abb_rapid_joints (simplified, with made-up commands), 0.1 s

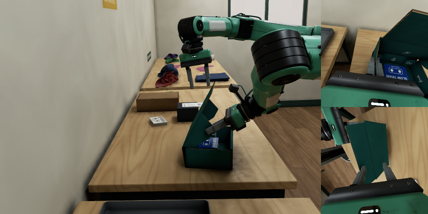R joints 101 10 -92 74 108 -96 -26, 614 24 1077, -14 0 -99, 99 1 -14, 51. L joints 99 38 -126 131 14 -80 117, 569 158 945, 86 0 -51, 0 -100 1, 2. Torso joints 626. Base. Camera 488 1194 1316, 23 -94 -26, -97 -22 -5
T_ROB_R: MoveAbsJ [101.5,10.1,-92.4,74.2,108.2,-96.3,-26.0], v10, fine, tool0;
T_ROB_R: g_MoveTo 50.6;
T_ROB_L: MoveAbsJ [99.4,38.1,-126.2,131.3,13.8,-80.0,116.7], v10, fine, tool0;
T_ROB_L: g_MoveTo 2.4;
Set_torso [626.4];
Set_base [0.0,0.0,0.0];

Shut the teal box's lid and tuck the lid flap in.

T_ROB_R: MoveAbsJ [100.4,11.5,-93.1,78.8,107.4,-94.1,-23.1], v200, fine, tool0;
T_ROB_L: MoveAbsJ [99.5,38.3,-126.1,131.3,14.3,-79.4,116.6], v20, fine, tool0;
T_ROB_L: g_MoveTo 0.3;
